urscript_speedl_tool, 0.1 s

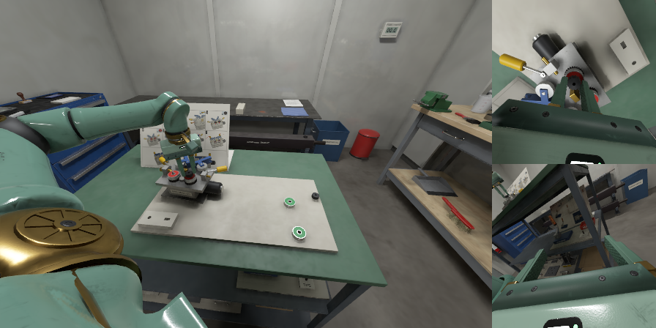R 335 660 -91, -22 7 97, 94 26 19, 110. L -198 351 442, 0 100 0, -88 0 -47, 25. Base. Head 40 36. Camera 1327, 0 59 81, 100 0 0

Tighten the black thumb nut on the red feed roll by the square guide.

speedl(in_tool([0.000, 0.000, 0.000, 0.00, 0.00, 0.00]), a=5) # right
rq_move(0) # right
speedl(in_tool([0.004, 0.002, 0.000, 0.01, -0.03, 0.98]), a=5) # left
rq_move(255) # left
set_base([0.000, 0.000, 0.00])
set_head([0.00, 0.00])
